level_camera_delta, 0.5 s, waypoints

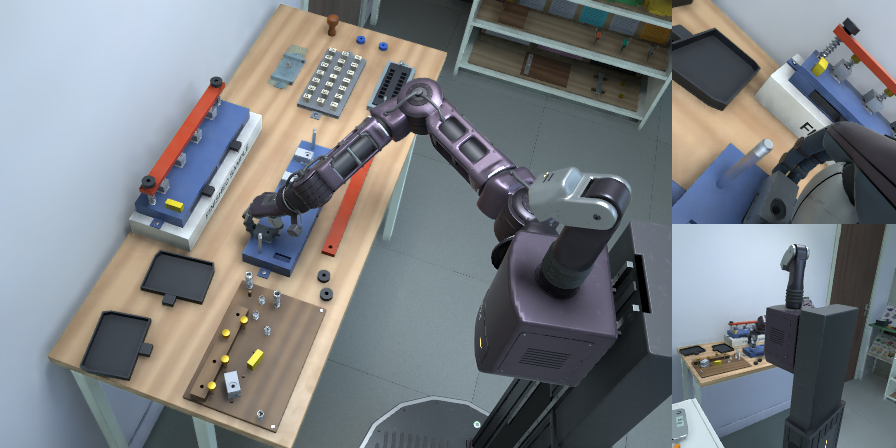R -51 1240 881, 0 100 -1, -94 0 33, 35, tips 12 15 104, 20 62 105, 5 63 105, -8 36 47, -18 35 43. Base. Camera 1284, 7 80 59, 100 -8 0

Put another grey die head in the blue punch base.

R500500500500500500516t501493500i500509500m500507500r500499505l500499503
